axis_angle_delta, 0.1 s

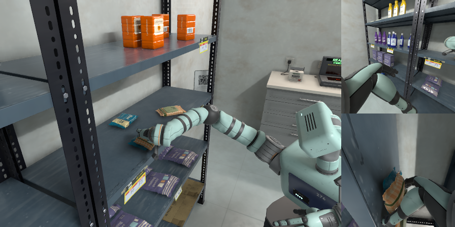R 587 -494 1063, -44 -52 -73, 54 -80 24, 78, tips 13 -3 104, 17 86 103, 3 90 103. L 431 74 1072, 14 -76 -63, -99 -10 -10, 81, tips 13 10 103, 18 -89 104, 3 -89 105. Camera 928 311 1592, -44 -79 -42, -88 48 0

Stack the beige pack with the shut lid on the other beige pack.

right position: 0.1 -0.1 -0.1; gripper: 5.6; thumb: 0.0 1.4 0.2; index: 0.0 -1.1 0.4; middle: 0.0 -0.8 0.3
left position: 0.0 0.0 0.0
